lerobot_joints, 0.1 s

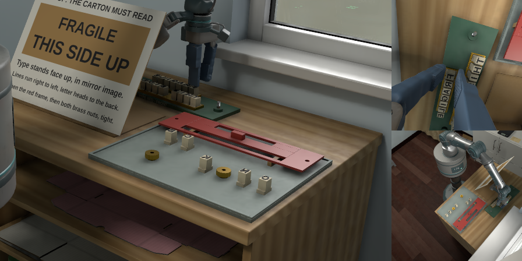R joints -11 69 62 -1 49 -90, 722 136 65, 0 -1 -100, -98 -20 0, 25. Torso joints 349. Base. Camera -241 -1151 576, 56 74 -37, 81 -58 6
{"j1.pos": -11.2, "j2.pos": 69.1, "j3.pos": 62.0, "j4.pos": -0.5, "j5.pos": 48.9, "j6.pos": -90.1, "grip.pos": 28, "t1.pos": 348.7, "forward.pos": 0.0, "left.pos": 0.0, "turn_left.pos": 0.0}

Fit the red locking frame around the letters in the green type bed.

{"j1.pos": -8.1, "j2.pos": 68.0, "j3.pos": 62.6, "j4.pos": -0.5, "j5.pos": 49.5, "j6.pos": -79.3, "grip.pos": 41, "t1.pos": 348.6, "forward.pos": 0.0, "left.pos": 0.0, "turn_left.pos": 0.0}
